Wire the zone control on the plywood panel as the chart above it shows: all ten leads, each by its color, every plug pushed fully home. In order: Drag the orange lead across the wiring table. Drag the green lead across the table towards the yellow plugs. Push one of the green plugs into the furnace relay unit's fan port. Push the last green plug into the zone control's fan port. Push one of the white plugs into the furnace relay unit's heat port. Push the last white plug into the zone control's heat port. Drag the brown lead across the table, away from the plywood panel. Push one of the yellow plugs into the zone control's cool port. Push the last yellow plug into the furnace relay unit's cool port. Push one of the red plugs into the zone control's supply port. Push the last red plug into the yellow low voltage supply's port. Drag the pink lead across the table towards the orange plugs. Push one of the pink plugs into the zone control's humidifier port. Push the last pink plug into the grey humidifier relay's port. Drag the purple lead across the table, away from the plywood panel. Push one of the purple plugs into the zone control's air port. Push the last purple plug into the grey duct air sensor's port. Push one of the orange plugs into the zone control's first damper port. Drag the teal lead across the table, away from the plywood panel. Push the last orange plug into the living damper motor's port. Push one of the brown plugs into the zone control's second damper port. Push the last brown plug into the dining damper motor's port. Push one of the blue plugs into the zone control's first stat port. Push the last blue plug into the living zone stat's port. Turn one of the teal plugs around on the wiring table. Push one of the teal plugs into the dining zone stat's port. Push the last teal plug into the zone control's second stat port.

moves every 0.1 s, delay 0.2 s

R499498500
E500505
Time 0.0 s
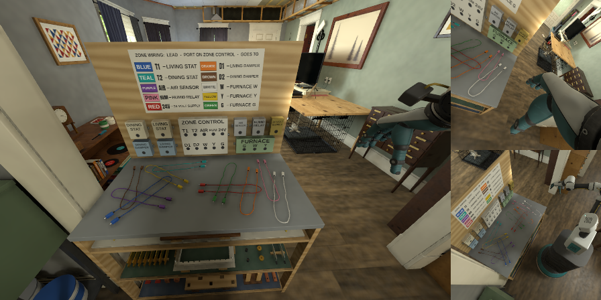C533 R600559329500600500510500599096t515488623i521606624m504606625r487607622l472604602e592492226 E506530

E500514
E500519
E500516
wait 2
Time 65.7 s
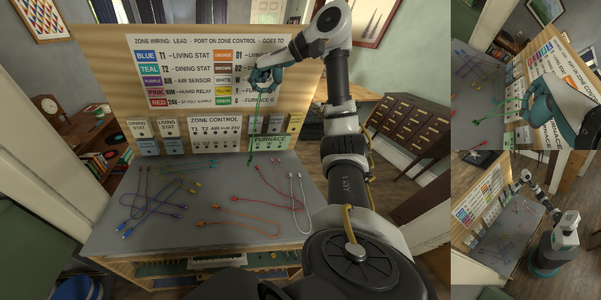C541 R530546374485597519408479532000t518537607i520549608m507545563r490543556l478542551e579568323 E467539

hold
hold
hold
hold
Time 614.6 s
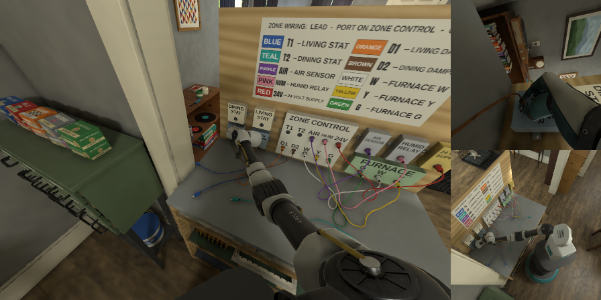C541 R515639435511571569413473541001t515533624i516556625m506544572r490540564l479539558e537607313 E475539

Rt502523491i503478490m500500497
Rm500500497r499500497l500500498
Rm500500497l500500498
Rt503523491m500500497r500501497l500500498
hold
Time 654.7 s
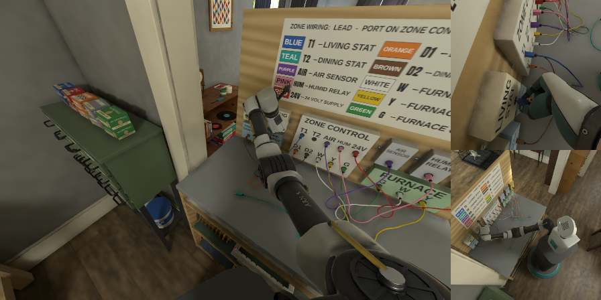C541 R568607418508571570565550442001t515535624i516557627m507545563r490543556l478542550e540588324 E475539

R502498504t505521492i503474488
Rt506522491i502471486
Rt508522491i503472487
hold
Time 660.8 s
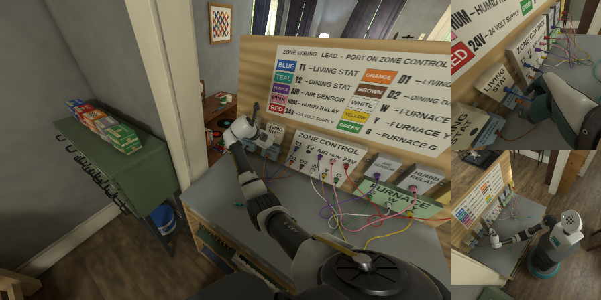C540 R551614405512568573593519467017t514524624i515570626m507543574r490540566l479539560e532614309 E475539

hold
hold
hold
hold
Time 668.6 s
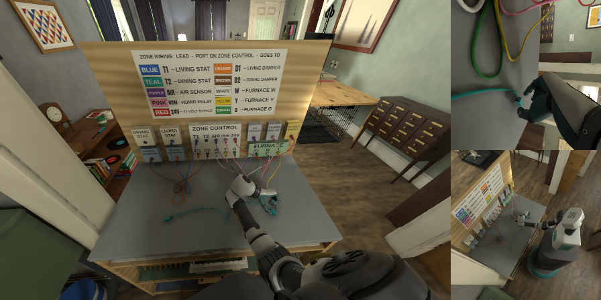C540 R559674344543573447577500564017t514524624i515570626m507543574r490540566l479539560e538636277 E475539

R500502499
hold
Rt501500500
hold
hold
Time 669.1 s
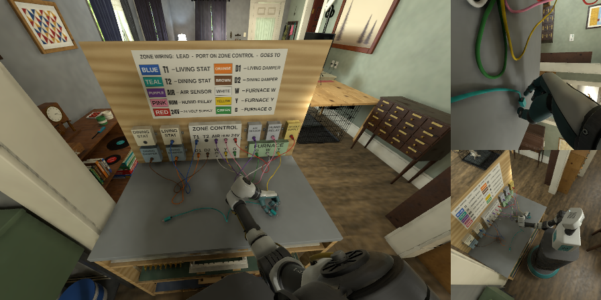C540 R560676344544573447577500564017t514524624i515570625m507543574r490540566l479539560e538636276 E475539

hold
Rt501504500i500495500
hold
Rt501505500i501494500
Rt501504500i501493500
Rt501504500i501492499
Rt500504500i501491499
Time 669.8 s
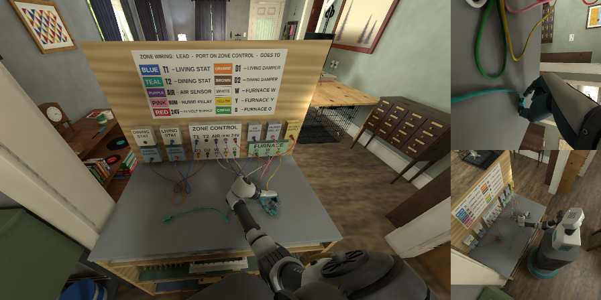C540 R560676344544573447577500564012t514528624i515567626m507543574r490540566l479539560e538636276 E475539

Rt500504500i501491499
Rt500504500
Rt500504500i501492499
Rt500504500i501491499
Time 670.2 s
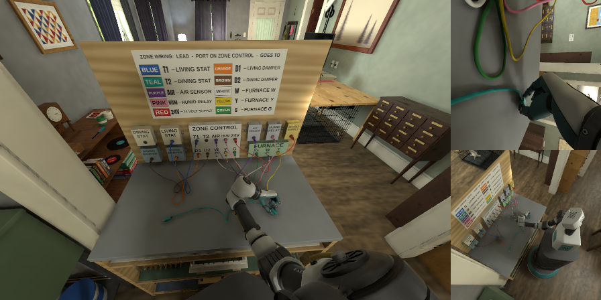C540 R560676344544573448577499564005t515532624i515562626m507543574r490540566l479539560e538636276 E475539

Rt500504500i501491499
Rt501504499i502491497
Rt502511496i503484494m500500498r500500498l500501498
Rt502519493i504478491m500500497r500500497l501500497
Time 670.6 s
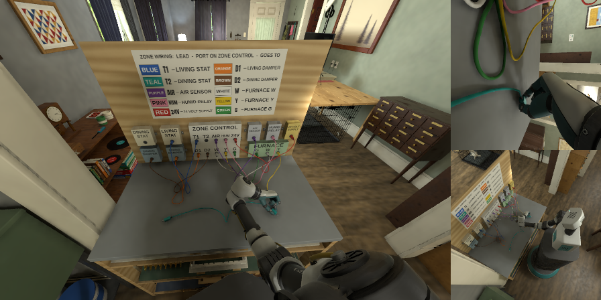C540 R560676344544573448577499564002t515535625i515560627m507543574r490540566l479539560e538636276 E475539

R498497499t502520492i504478490m500500497r500500497l501500497
R498489501i505477490m500500497r500500497l501501497
R495480506499497501500i503477491m500500497r500500497l501500498
R492474513499493502500t502517494i502481493m500500497r500500497l500500498
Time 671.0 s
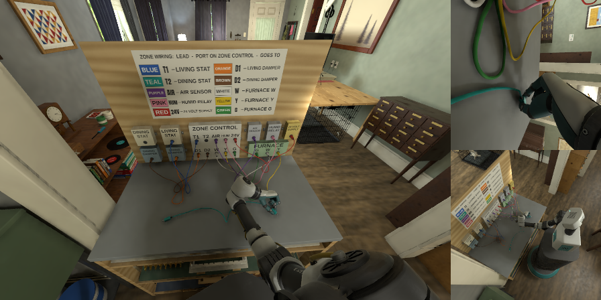C540 R560675344544573447577500564000t515536624i518558626m507543571r490540563l479539556e538636277 E475539

R488474517499488504500t501511497i502487496m500500497r500500497l500500498
R485477520498483505500t502510497i502489496m500500497l500500498
R484480521498481505500m500500497r500501498l500501498
R482480522498480505500m500500497
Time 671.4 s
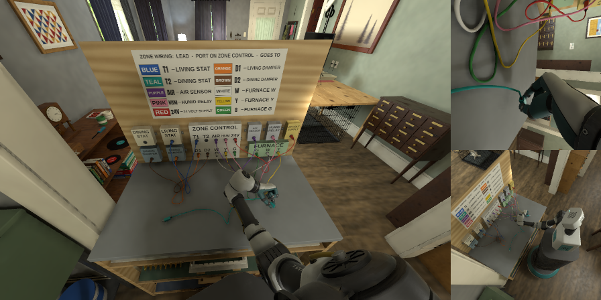C540 R557667349546574451570503571001t515535624i516557626m507543567r490540559l479540554e537635278 E475539

R482479521498480505500t501511497m500501498r499501498l500501499
R481479520498479505500
R481478519499479505500
R481478518499480505500i502490497m500501499r500502499l500501499
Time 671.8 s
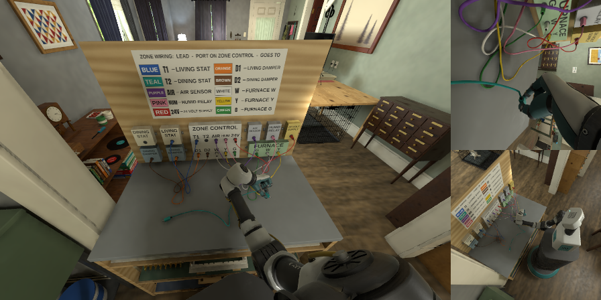C540 R551660358553576462548510587001t515534625i516557626m507544564r490541557l479541552e535634280 E475539

R481478518499480504500
R480477518499480504500
R480477517499479504500
R480477516499479504500
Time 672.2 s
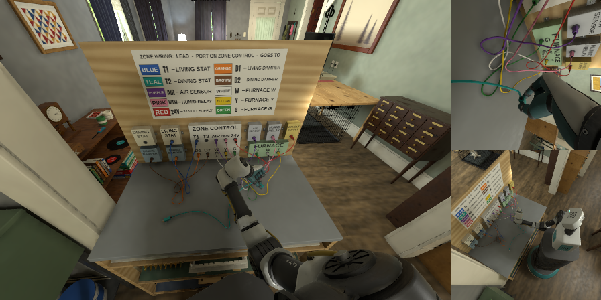C540 R544652366557578475522514596002t515535625i517558626m507545563r490543556l478542551e532633282 E475539

R479477514500479503500
R478477514500479503500
R478478513500479502500
R477479514501479502500
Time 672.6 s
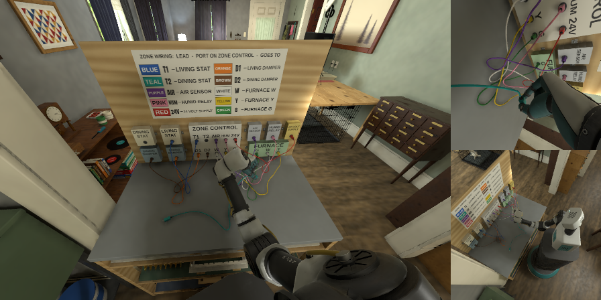C540 R536644373558581491495515599002t515535625i517558626m507545563r490543556l478542551e529631285 E475539

R477480513501480502500t501513496i501487496
R476480513501480502500t501511497i501489497
R475480512502479502500
R474481511502479502500
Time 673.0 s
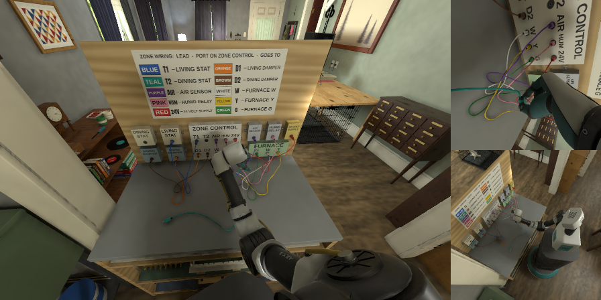C540 R528637380557582506468515594001t515535624i516558626m507545563r490543556l478542551e526630287 E475539

R474482511503479502500t502512496i502486495
R474483511503479502500t502510497i502488496
R473484510503479501500t502513496i502487495
R472484510503479501500t501515495i502486495
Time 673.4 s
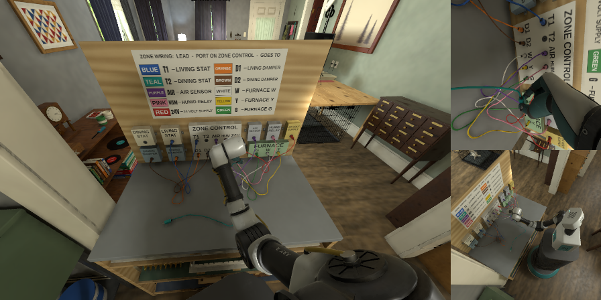C540 R518630385551583524443511582001t515535625i516557626m507545563r490543556l478542551e523627290 E475539

R472486510503479501500t502517494i503484494
R472487511504479501500t501519493i503482493
R472489511504480501500t502521492i504480492
R472491511504480501500i503479491
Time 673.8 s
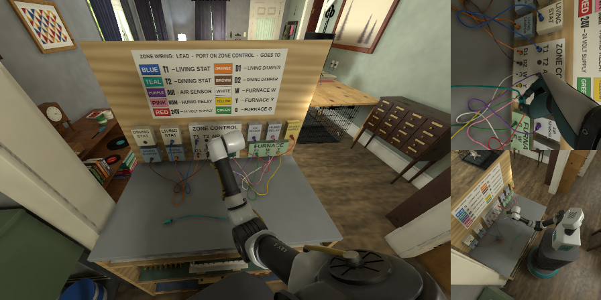C540 R507625390541582540423508563001t516535625i516557626m507545563r490543556l478542551e521625293 E475539

R471492512504479501500
R472494512505479501500t505520492i493479490
R472494513505479501500t506515494i490485493
R472495512505480501500
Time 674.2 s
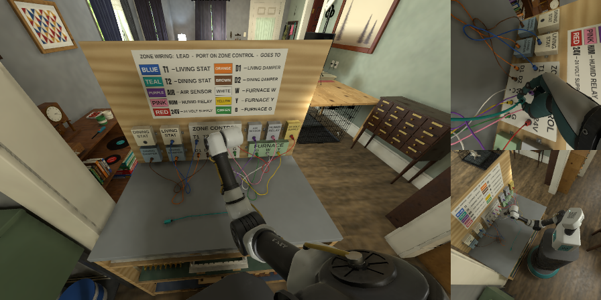C540 R496623396528580553409505541000t509542622i529552625m507545563r490543556l478542551e519622297 E475539

R472495512506480501500i499479491
R471495511506480501500
R472499513506480501500
R474504517505482502500
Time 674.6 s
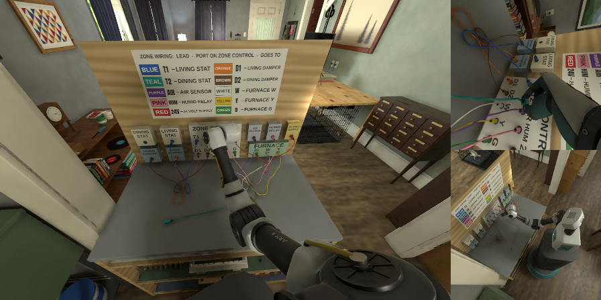C540 R485621401512576564401502516000t505537623i516556626m507545563r490543556l478542551e519618301 E475539

R480512521504486502500
R489518524t510519494i504480491
R496520522
R499518517t509519494
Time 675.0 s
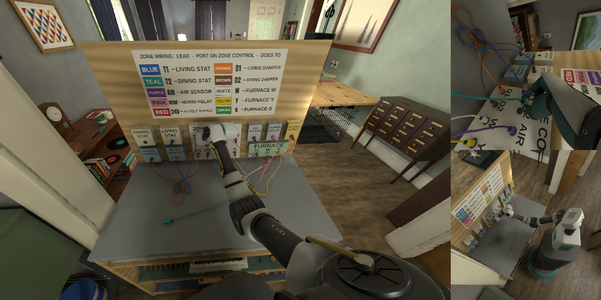C540 R475624409496572569400500494000t505536623i516555626m507545563r490543556l478542551e518613306 E475539

R500511509
R500504503t507517495i503484493
Rt506511497i502489496
Rt507509498i502492497
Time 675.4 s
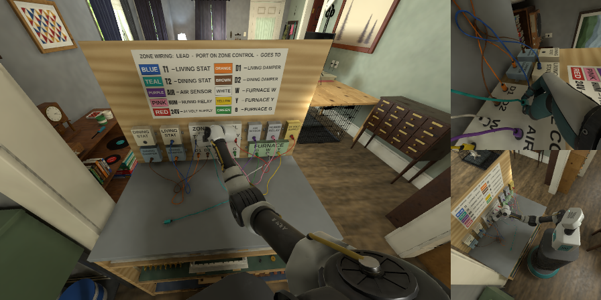C540 R475631415495572569400500494000t505536623i516554625m507545563r490543556l478542551e518608310 E475539

Rt507510498
hold
hold
hold
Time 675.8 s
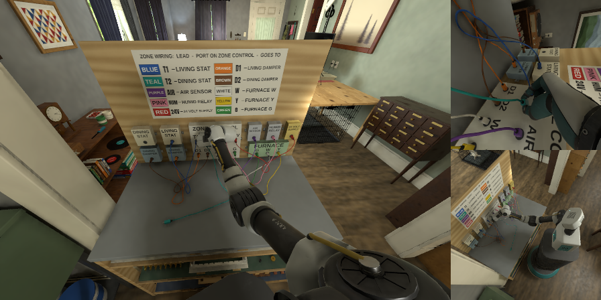C540 R475631415495572569400500494000t506535623i517555626m507545563r490543556l478542551e518608310 E475539

R499493494
R500488489
R500480481
R503476476
R512477470501497501500
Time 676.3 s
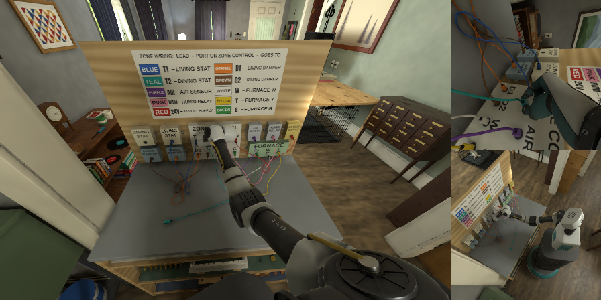C540 R475629414495572569400499494000t506535623i517555626m507545563r490543556l478542551e518610309 E475539

R525484467502494502500t506513496i501489496
R539496465502490502500t506515495i501488495
R547507465502488503500t505517495i501486495
R549517466501487502500t506518494i502484493
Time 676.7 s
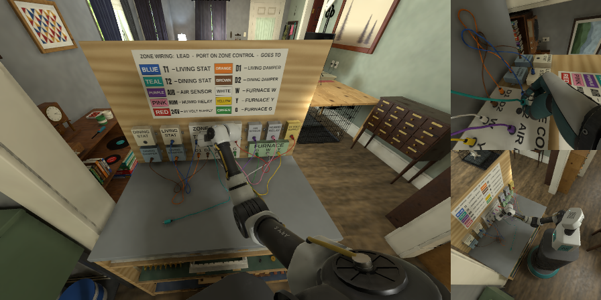C540 R479622404492571570400498491000t506535623i517555626m507545563r490543556l478542551e524616304 E475539

R549523467501486502500t507519493i503481492
R546526469500487501500t507519493i503480491
R545529470500488501500t508518494
R544531470500489501500
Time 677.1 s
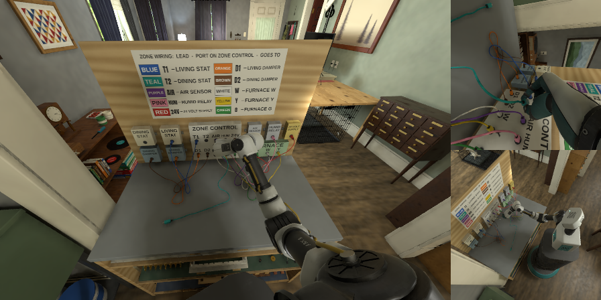C540 R496627391479569570403496475000t503538622i517554625m507545563r490543556l478542551e550624297 E475539

R544532471499490501500
R545531471499491500500t517517496
R544530471499492500500t517514498i502487495
R544530469499492500500t517513498i502489496
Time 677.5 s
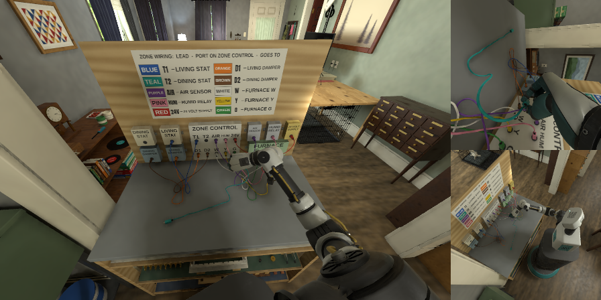C540 R512639380469568566408495461000t498539621i517550624m507545563r490543556l478542551e578620288 E475539

R543529468499493499500t517512498i502491496
R543527467499494499500t514512499i501491497
R542527466499495498500t511510499i501492497
R541526465499496498500t507511498
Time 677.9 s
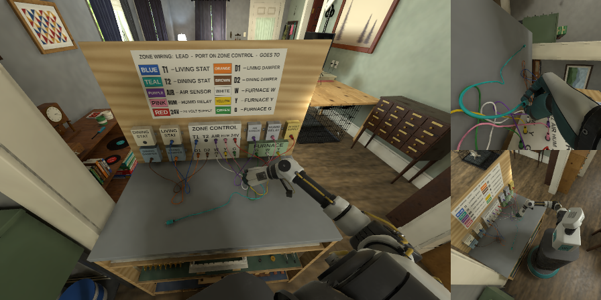C540 R529650369463569562412495452000t503535623i517552625m507545563r490543556l478542551e598606281 E475539

R540525463498496497500i502489496
R538523463498497497500t504512497
R535521464499497496500t504514496i502487495
R529518470499498496500t505513497i502488496
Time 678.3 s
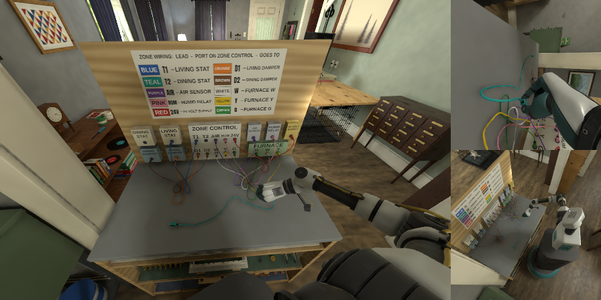C540 R545661355461571559415497448001t507534624i517554626m507545563r490543556l478542551e611588278 E475539

R522514476499498497500t505514496i502486495
R512513486t506512497i501489496
R504514493t506511497i500490496
R499513499
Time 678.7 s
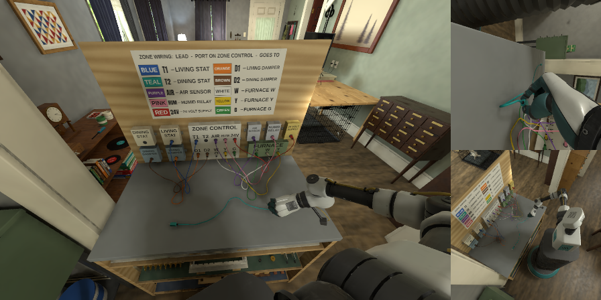C540 R557669344463573557416500445000t505535624i518553626m507545563r490543556l478542551e614575279 E475539

R499510500t507511498i501490496
R499507500
R499505499
hold
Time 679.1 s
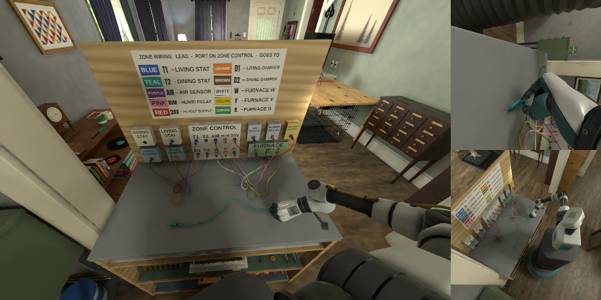C540 R558674342463573557417500445000t504534624i516553626m507545563r490543556l478542551e613583275 E475539

R499500500
Rt506514497i502489496
Rt505516496i502487495
Rt505518495i503485494
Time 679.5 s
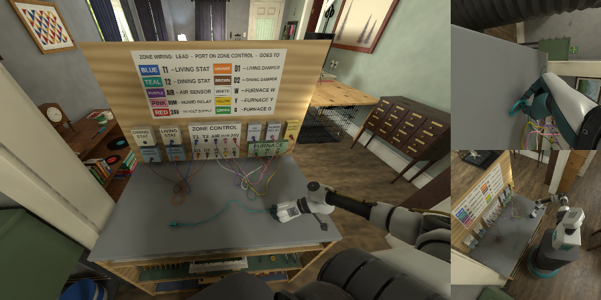C540 R558676342462574556417500445000t504534624i517553625m507545563r490543556l478542551e613585274 E475539

Rt506519494i503483492
Rt507519494i502482492
Rt508515495
Rt506506500i500494498
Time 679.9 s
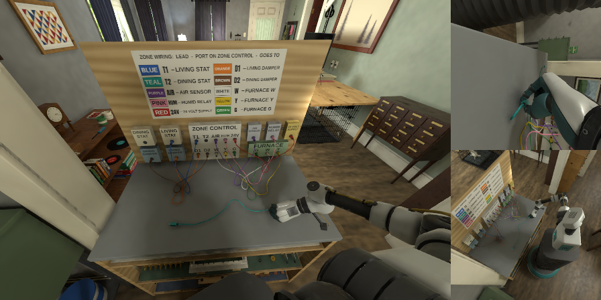C540 R558675342462573557417500445000t501538622i519551625m507545563r490543556l478542551e613585274 E475539

Rt503497502i500503501
Rt503495502i500505501
Rt503495501i500507501
Rt508488501i500517501m500499504r500499502l500499501
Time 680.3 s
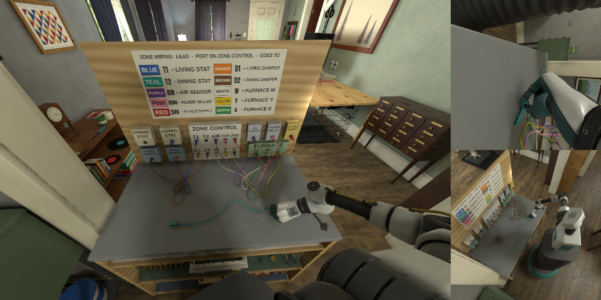C540 R558675342462573557417500445000t498538622i519550625m507545563r490543556l478542551e613585274 E475539

Rt513485501i498522500m500498507r500498506l501498505
Rt513488501i497524500m500498507r500499505l500499504
Rt508498501i497520500m499500506r500499503l501498504
Ri496512499m499500504r500500502l501498503
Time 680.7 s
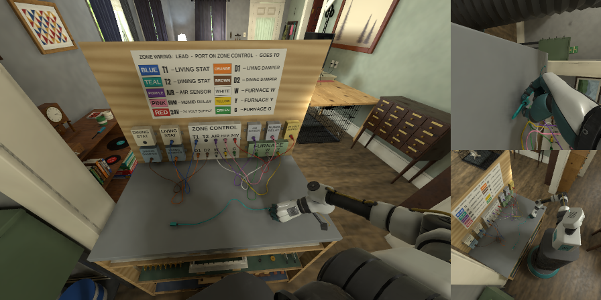C540 R558675342463573557417500445011t507525624i518560624m507544567r490542558l478541553e613585274 E475539

Rt503504500i498503500r500500502l501499503
Rt503505500i500493502m500500502r500500502
Rt504505500i502490502r500500502
Rr500500502l500500501
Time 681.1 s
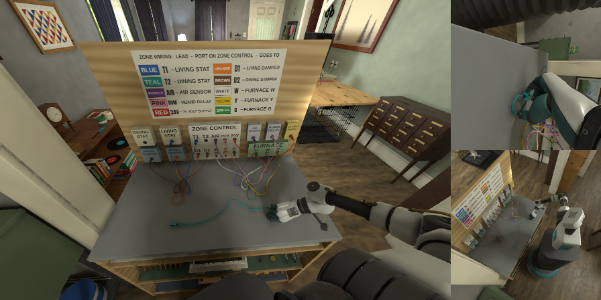C540 R558676342463574557417500445025t513521625i514580624m506543573r490541563l479538557e613585274 E475539

Rt504505500i500495500l500500501
Rt505505499r500499501
Rt505505499i500497499r500499501
Rt505505499i500499500
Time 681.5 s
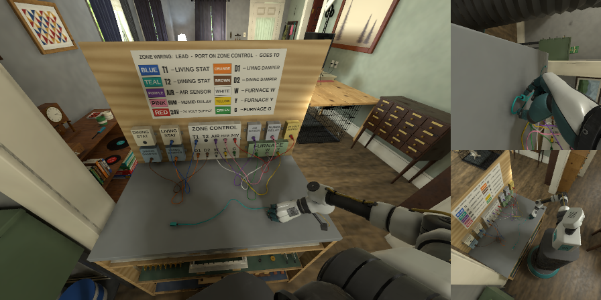C540 R558676342463574557417500445019t513523625i515571626m506543574r490541565l479539559e613585274 E475539

hold
R498498499t505505499
R498495499
R499490499t505504500
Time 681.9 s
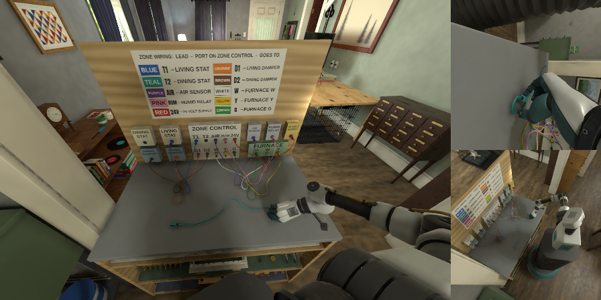C540 R558676342463573557417501445017t514524624i515570626m506543574r490540566l479539559e613585274 E475539

R499484500t504502500
R499478500t500499500
R499474500t497497501
R499479500t496497501
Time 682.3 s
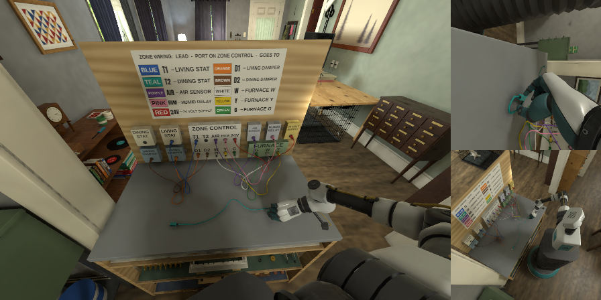C540 R558673342463574557417500445013t519528624i515570626m506543574r490540566l479539559e614580276 E475539

hold
R499496499500500500500t499499500
hold
hold
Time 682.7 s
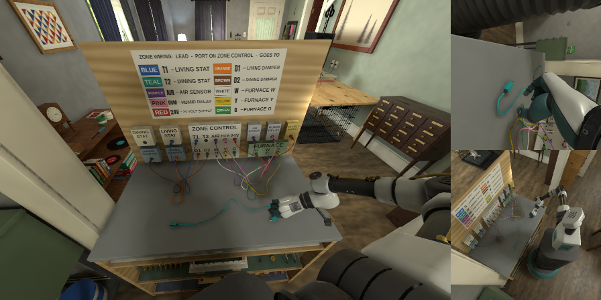C540 R558666342463574557417500445016t515525625i515570626m506543574r490540566l479539559e613566285 E475539

hold
R494497497499498501500
R488495494499496503500
R481493490499493504500
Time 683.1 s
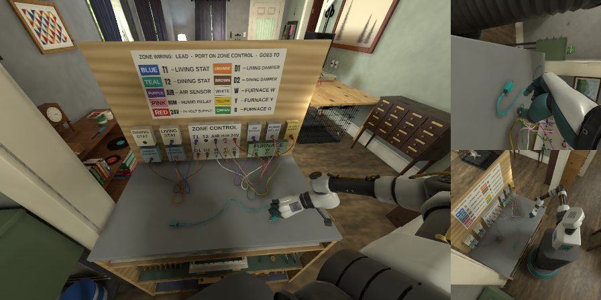C540 R558666342463574557417500445017t515524625i515570626m506543574r490540566l479539559e613566285 E475539

R478493488499491503500
R483495491499493502500
hold
hold
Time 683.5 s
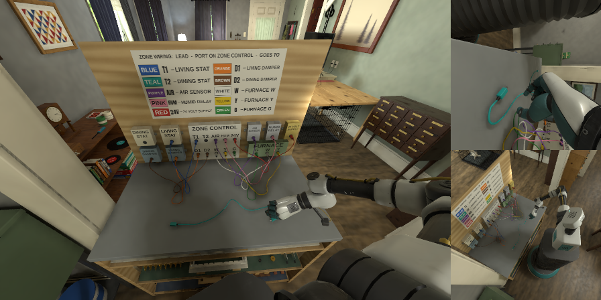C540 R552665339456573552421496439017t515524625i515570626m506543574r490540566l479539559e613569283 E475539

hold
hold
B501502507
B503505521
B506508537
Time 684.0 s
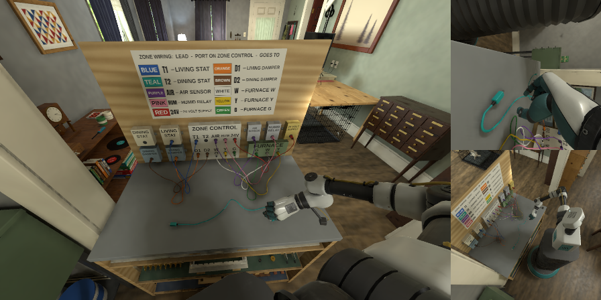C540 R550664338454573551423495436017t515524625i515570626m506543574r490540566l479539559e614571282 E475539

B508512550
B509515562
B510516569
B511517574
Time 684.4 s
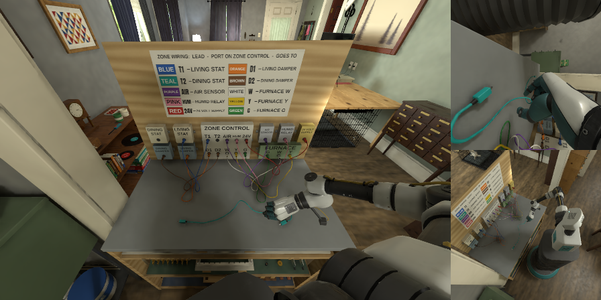C540 R549664338454573551423495436017t515524625i515570626m506543574r490540566l479539559e613571283 E475539

B511518576
B510518575
B510516568
B509514560
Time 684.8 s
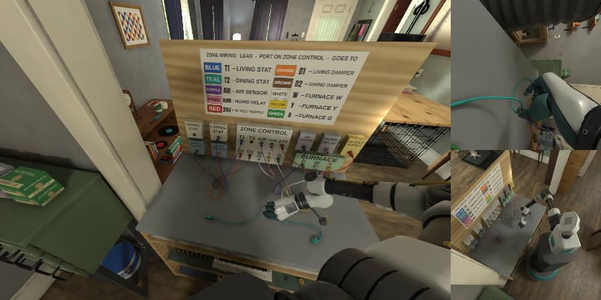C540 R550664338454573551423495436017t515524625i515570626m506543574r490540566l479539559e613570282 E475539

B507511548
B505508535
B503505520
hold
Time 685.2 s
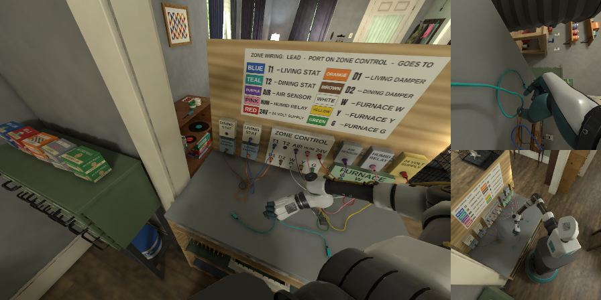C540 R551664338454573551423495436017t515524625i515570626m506543574r490540566l479539559e615571282 E475539

hold
hold
hold
hold
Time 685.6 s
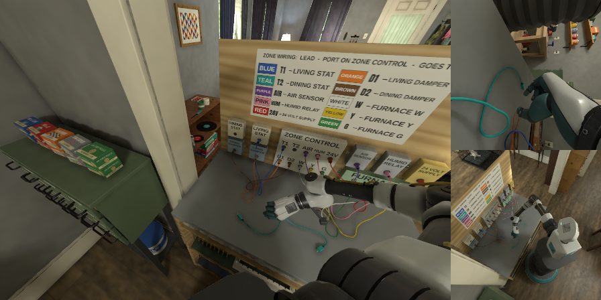C540 R551664338454573551423495436017t515524625i515570626m506543574r490540566l479539559e614571282 E475539

hold
hold
hold
R493499497500496500500
